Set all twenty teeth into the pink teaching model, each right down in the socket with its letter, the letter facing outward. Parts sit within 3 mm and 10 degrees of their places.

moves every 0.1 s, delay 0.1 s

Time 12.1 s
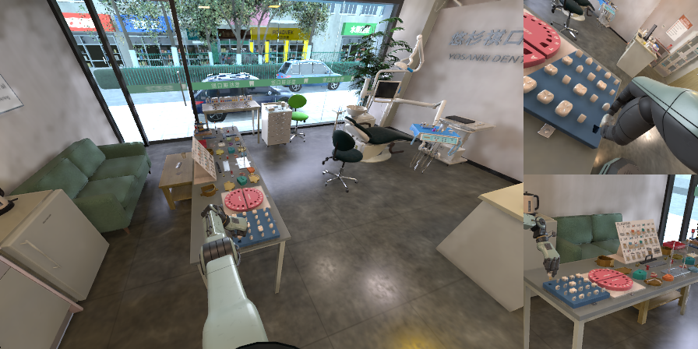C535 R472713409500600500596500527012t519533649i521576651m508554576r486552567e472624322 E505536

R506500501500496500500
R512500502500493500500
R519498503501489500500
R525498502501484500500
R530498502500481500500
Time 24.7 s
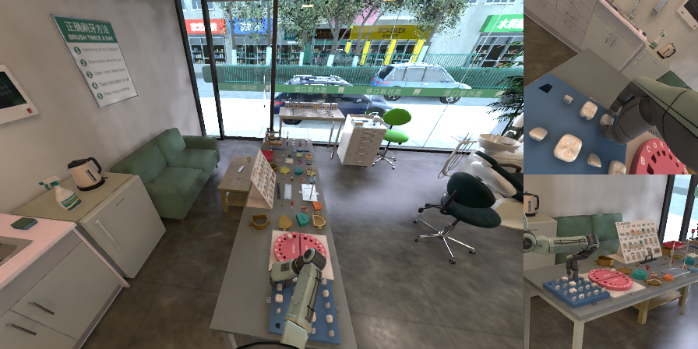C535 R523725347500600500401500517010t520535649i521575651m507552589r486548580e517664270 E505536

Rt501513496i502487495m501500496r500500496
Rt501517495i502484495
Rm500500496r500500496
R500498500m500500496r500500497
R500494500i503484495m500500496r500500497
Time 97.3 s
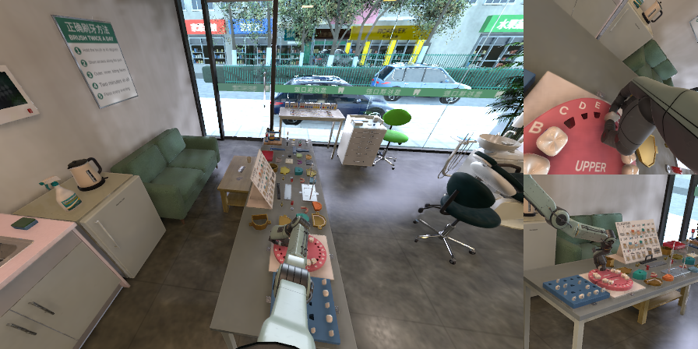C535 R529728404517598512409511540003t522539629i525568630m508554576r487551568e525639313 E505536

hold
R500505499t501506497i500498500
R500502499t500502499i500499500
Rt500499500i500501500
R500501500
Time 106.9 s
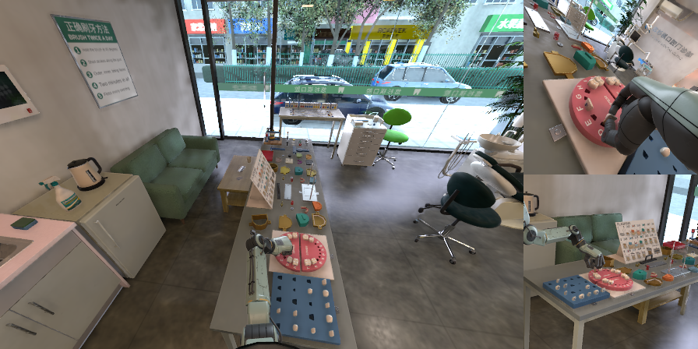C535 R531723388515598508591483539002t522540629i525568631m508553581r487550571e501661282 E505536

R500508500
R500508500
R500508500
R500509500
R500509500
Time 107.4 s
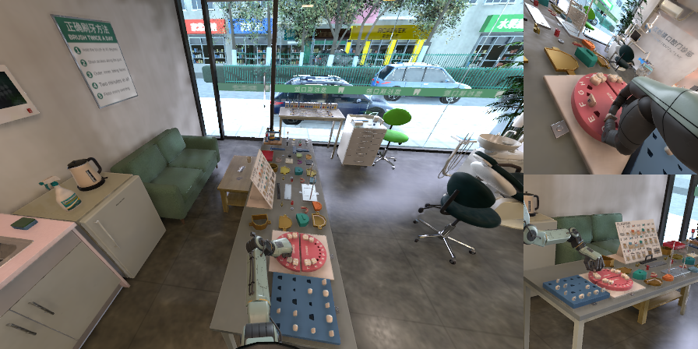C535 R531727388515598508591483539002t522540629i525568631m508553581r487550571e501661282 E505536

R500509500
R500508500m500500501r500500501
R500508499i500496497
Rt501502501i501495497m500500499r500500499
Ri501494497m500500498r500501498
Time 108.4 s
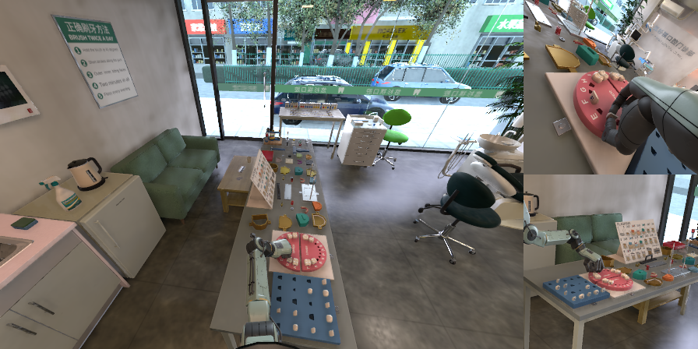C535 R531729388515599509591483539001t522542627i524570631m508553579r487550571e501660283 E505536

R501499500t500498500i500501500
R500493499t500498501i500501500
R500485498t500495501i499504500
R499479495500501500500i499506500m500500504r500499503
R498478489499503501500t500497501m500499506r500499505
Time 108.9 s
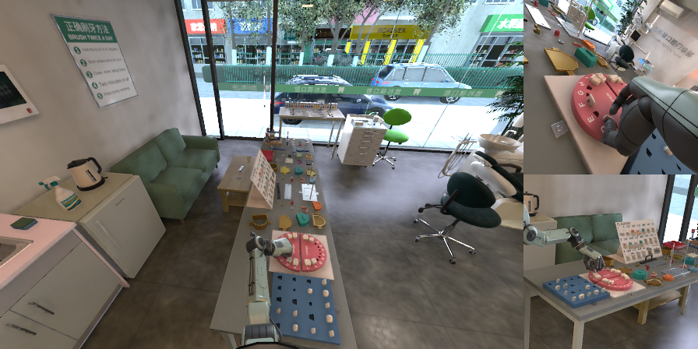C535 R531725387515598509591483539006t522537627i524573631m508553581r487550572e501661282 E505536

R497483476499506502500m500500506r500499506
R495489464499509502500m500500505r500500505
R493494455498512503500r500500503
R493496450498513503500
R493498449498514503500r500500501
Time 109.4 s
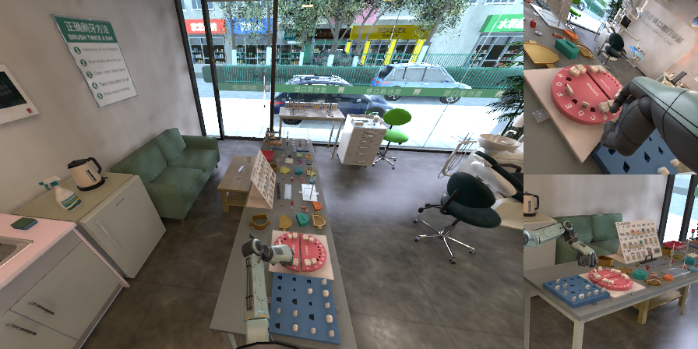C535 R528717369512599505596488524010t522536628i523577631m508553589r487549579e501665271 E505536

R493500449498514504500
R493502449498513504500
R493504450498513504500
R493505453499513504500
R494506458499511504500
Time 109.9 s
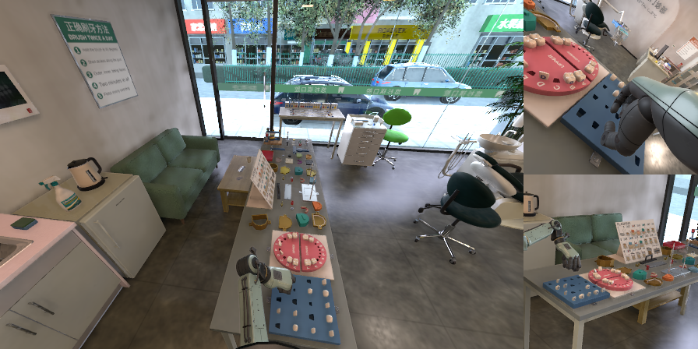C535 R523718341505600501600495499010t522536628i523577631m508553589r487549580e502668253 E505536

R495508462499510503500
R496511467499509503500
R497514474499507502500
R497517482499505501500
R498518491
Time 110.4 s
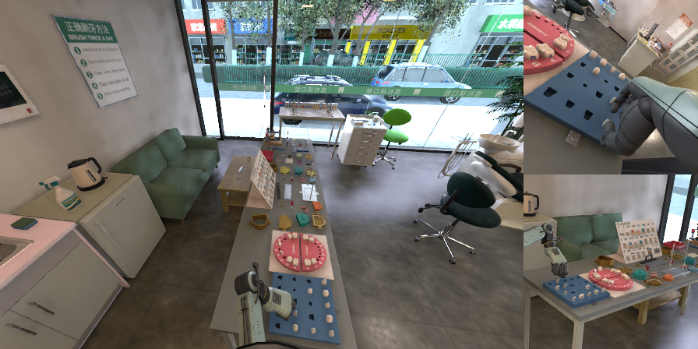C535 R521723323501600501599500483010t522536628i523577631m508553589r487549580e504668240 E505536

R500517498
R500514500
R500510500
R500505500
hold
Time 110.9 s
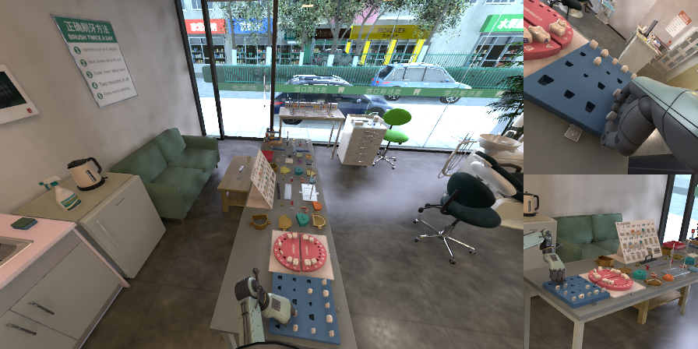C535 R521731322501600500598500482010t522536628i523577630m508553589r487549580e504668238 E505536

hold
Rt500502500i500498500
R500501501t501504500i501495500
hold
Rt500503500i500496500
Ri500496500
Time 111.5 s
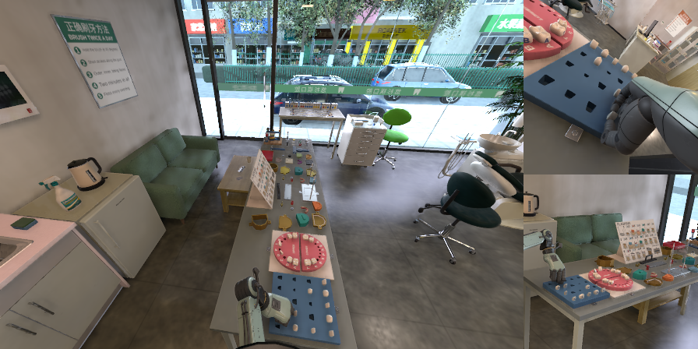C535 R521731322500600500598500482005t522538628i524574630m508553589r487549580e504668239 E505536

Ri500496500
Rt500502501i500496501
R500500500t500504500i500501500
Rt500500499i500499500
Rt501502498i501497498m500500498r500500498
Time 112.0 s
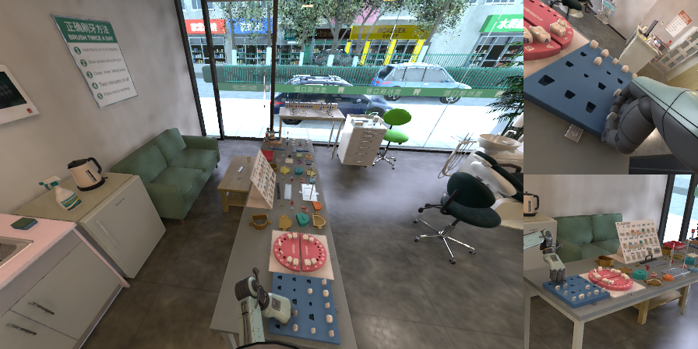C535 R521731322500600500598500482001t522541629i524569631m508553589r487549580e504668239 E505536

Rt501503498i501495498m500500496r500500496
hold
R500499500t500505499i500496499m500500496r500500496
R500495500m500500496r500500497
R500489501i501496498m500500496r500500497
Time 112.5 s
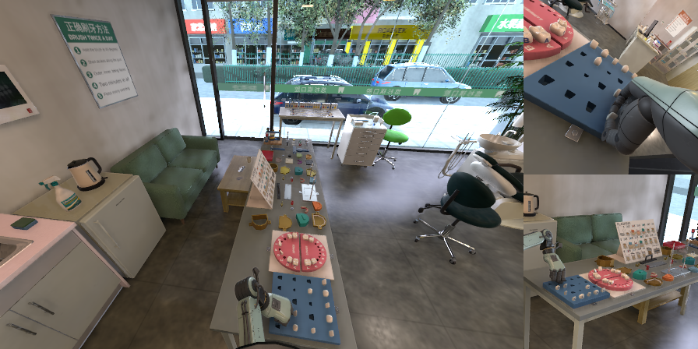C535 R521731322500600500598500482000t522541628i525568630m508553585r487549576e504668239 E505536

R501482501t501506498i501495498m500500496r500501497
R504479504m500500496r500501497
R512481514500500501500
R521484524500499501500m500500497r500501497
R529487531500498501500
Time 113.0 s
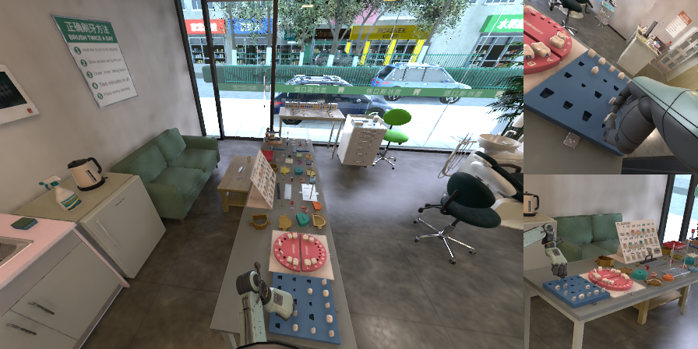C535 R523722325500600500598501482000t522542629i525568631m508553578r487550571e504668241 E505536

R533490536501498501500m500501498r500501498
R535491539501498501500r500501498
R536492539501498501500
R536494540501497501500
R537495541501497501500
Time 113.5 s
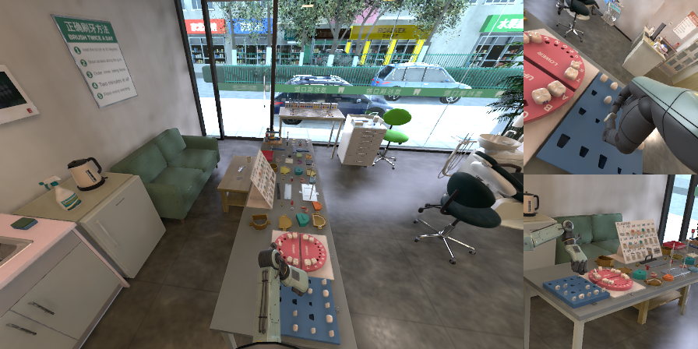C535 R541716345496600501599504486000t522542629i525568631m508554576r487551567e505667259 E505536

R537495541501498501500
R536496541502498502500
R536498541502498501500
R536498541502498501500
R534499539501497501500
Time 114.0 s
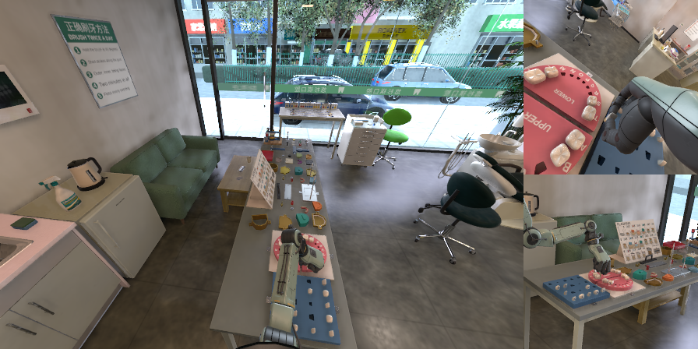C535 R561714367492600502599508490000t522542629i525568631m508554576r487551567e513660282 E505536

R532500536501498501500
R529501532502498501500
R525502529502498501500
R522504525
R518507521501499500500
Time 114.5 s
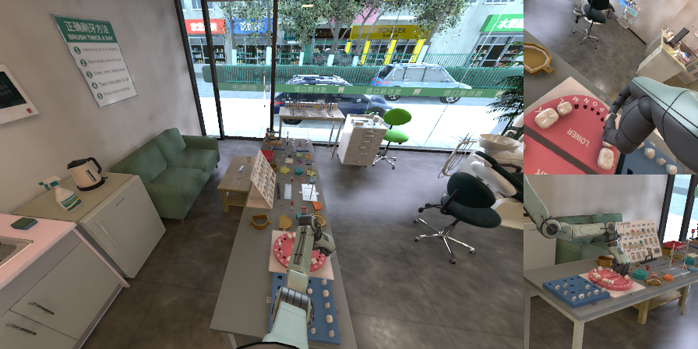C535 R577714384489599502599511494000t522542629i525568631m508554576r487551567e525648301 E505536

R511512514
R504516507
R500516502
R499512500
hold
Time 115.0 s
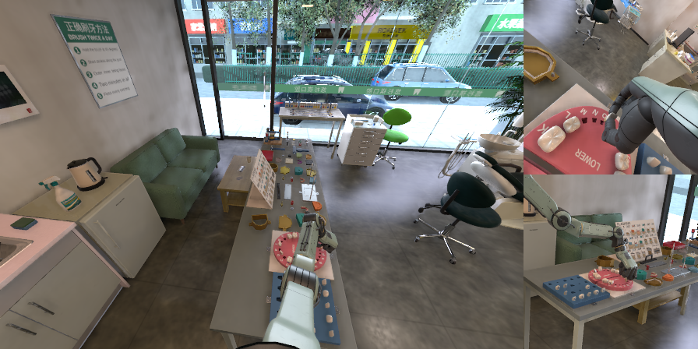C535 R584721392489599503599511495000t522542629i525568631m508554576r487551567e530639310 E505536

R499502500
hold
hold
R499501500
R499503500
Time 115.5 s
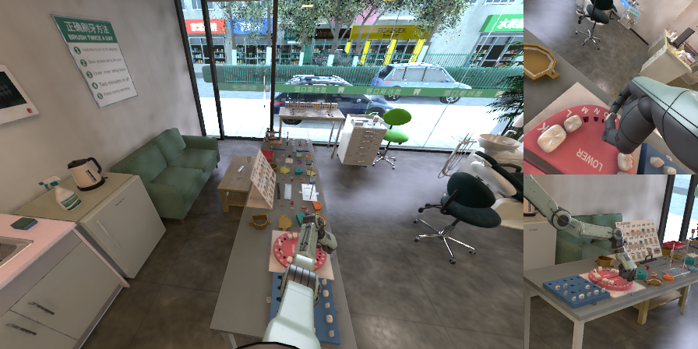C535 R584722393489599503599511495000t522542629i525568631m508554576r487551567e530638311 E505536

R500506500
R500508500
R500509500
R500508500
R500508499
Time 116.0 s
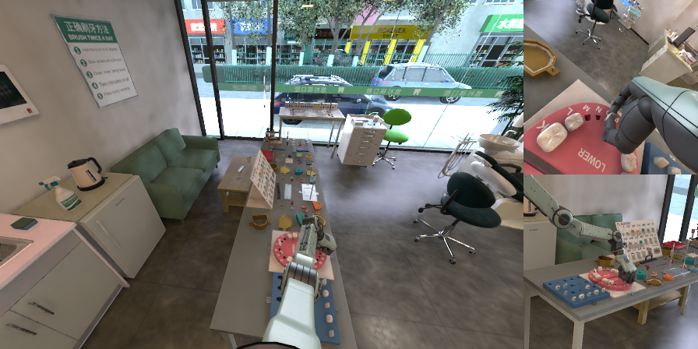C535 R584725393489599503599511495000t522542629i525568631m508554576r487551567e530637312 E505536

R500509500
R500510500
R500509500
hold
hold
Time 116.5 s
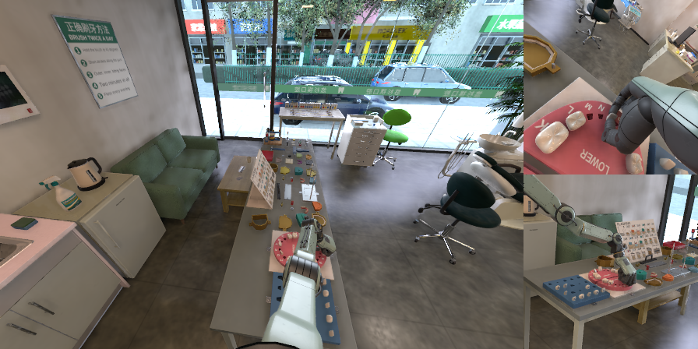C535 R585729393489599503599511495000t522541629i525567630m508554576r487551567e532633316 E505536

hold
R499504499t500504498i500498500
R498502499t500501500i500500501
R499502499t500499500i500501500
R499501499i500501500
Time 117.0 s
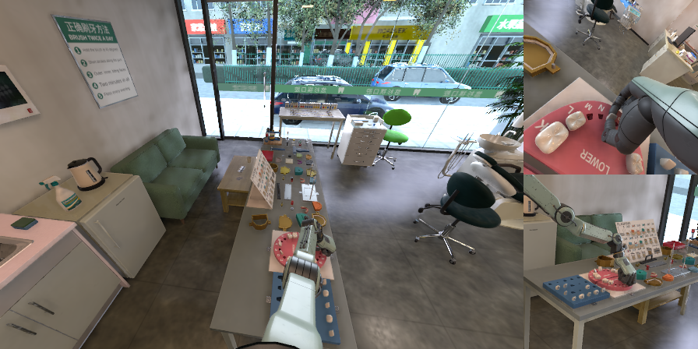C535 R584729393490599504599511495001t522541629i525567630m508554576r487551567e531634315 E505536

R499494499t500499500i500502500
R499487499t500498500i500502500
R500479497t500495500i499506500m500500501r500500501
R499476491498500500500t500494500i499508500m500499506r500498506
R496480479496502499500t500497500i499507501m500498509
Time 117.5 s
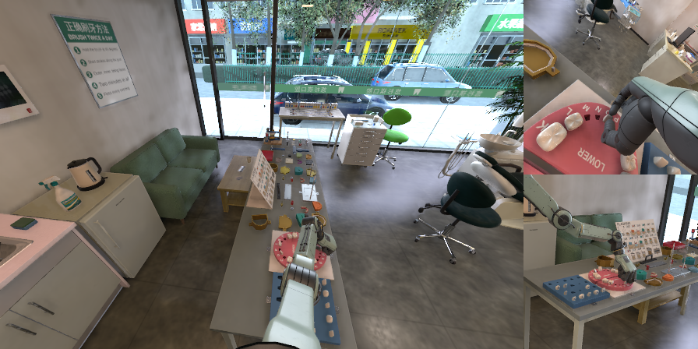C535 R584724392489599503599511495005t522538629i525570629m508554576r487551567e529639310 E505536

R494487466494503498500i499504501m500498509r500499506
R492493457493504497500m500500507r500499507
R492497453492504497500t500500499m500501505r500499506
R492501454491504498500
R493504457491504498500r500500502
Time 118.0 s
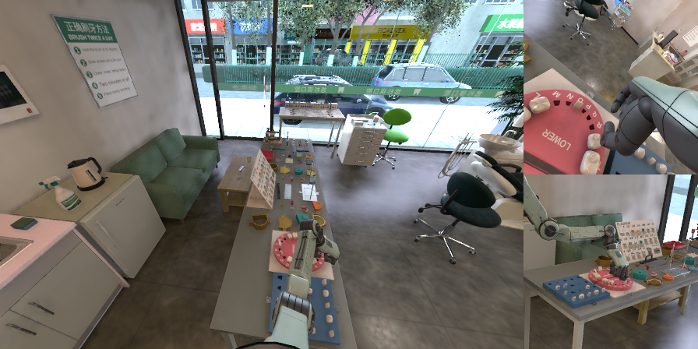C535 R581717373493600494599506489011t522535629i523578630m508552588r487548578e523652295 E505536

R494507462492504498500
R495510466493503498500
R496514473495502498500
R497518481496502499500
R498519490
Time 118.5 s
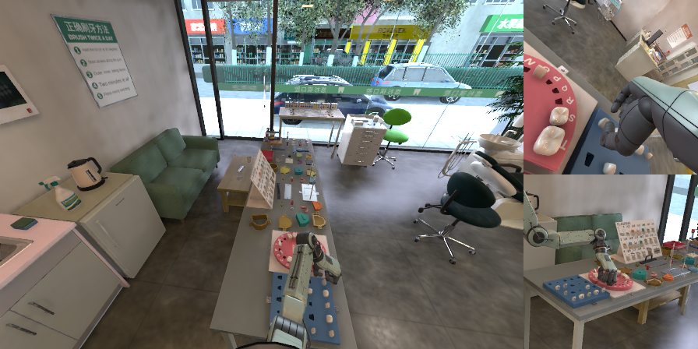C535 R578720354496598482599501483011t522535628i523578630m508553589r487548580e519659284 E505536

R500519498
R501516501
R500511500
R500505499
hold
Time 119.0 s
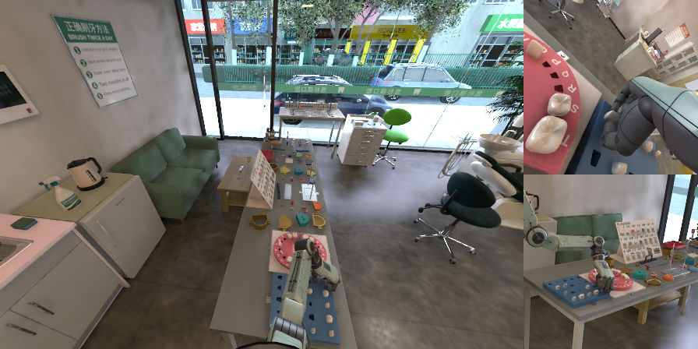C535 R577730350496598480598500481011t522535628i523578630m508553589r487548580e519659284 E505536

hold
Rt500503500i500497500
R500501501t500504500i500495500
Rt500504500
Rt500503500i500496500
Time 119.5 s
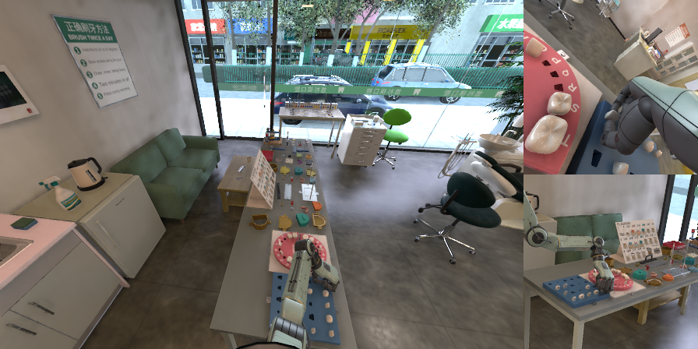C535 R578731350496598480598500481008t522537628i524575630m508553589r487548580e519659284 E505536

Ri500496500
Rt500502500i500496500
Rt500497500i500501500
Rt500499499i500499499m500500499r500500499
Rt500502498i500497498m500500496r500500496
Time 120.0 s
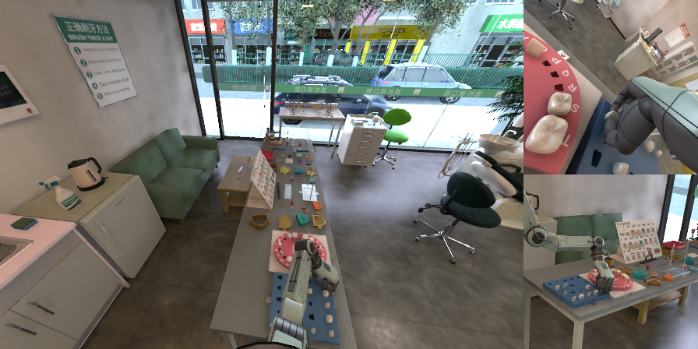C535 R578731350496598480598500481004t522538628i524571630m508553589r487548580e519659284 E505536

Ri501496499
Rt501504499i501496499m500500496r500500496
Rt500502500i500497500m500500496r500500497
R500497500t500501500i500499500m500500496r500500497
R500493500m500500496r500501497
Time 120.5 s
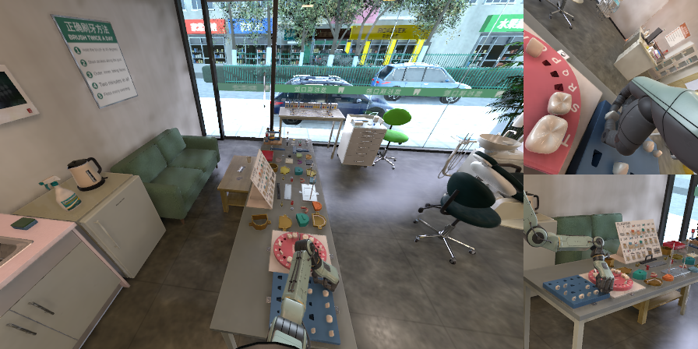C535 R578731350496598480598500481003t522539628i524570630m508553583r487549574e519659284 E505536

R499488500m500500498
R499481501500498500500t500503500i500498500
R497480503500493500500
R494484506499487501500
R491489508499481501500t501503498i501497499m500500501r500500501
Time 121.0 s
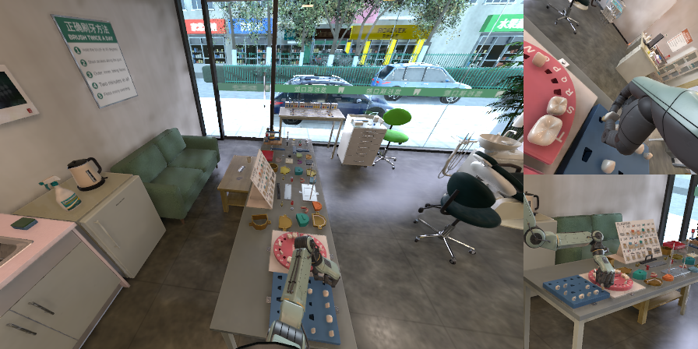C535 R577723351497598480599500486002t522539629i524570630m508553580r487550572e518660282 E505536

R489491510500477501500r500501500
R487493512501473502500t501504498m500500499r500501499
R485493514500470502500i500496498m500500498r500501498
R485494515500469502500t500505498m500500497r500501497
R485495515500468502500t500506497m500501497
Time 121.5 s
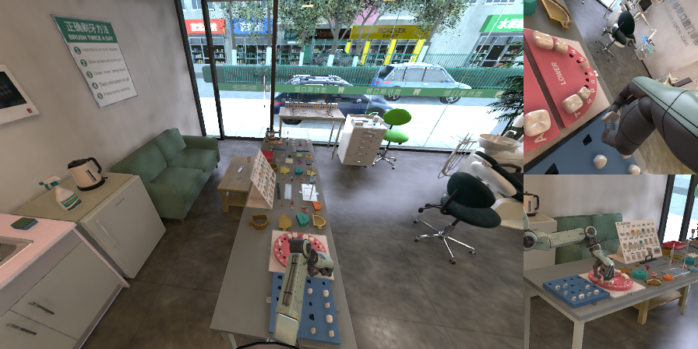C535 R570718358505598479592503538002t522539629i524569630m508553580r487551571e513663273 E505536

R485496515499468502500r500501498
R484496515499468502500t501506497m500501498
R484496516499468503500
R484497516499468502500
R484497516499468502500
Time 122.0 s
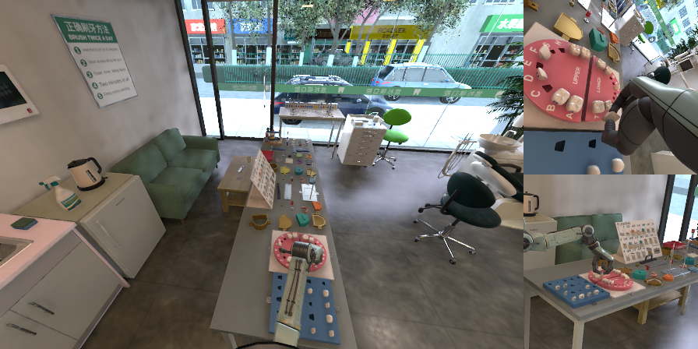C535 R562715367514597482553508585003t522539629i524569630m508554576r487552568e512665268 E505536

R484498516499468502500
R484498517499469502500
R483498517499468502500
R482498516498468501500
R482499516498468501500
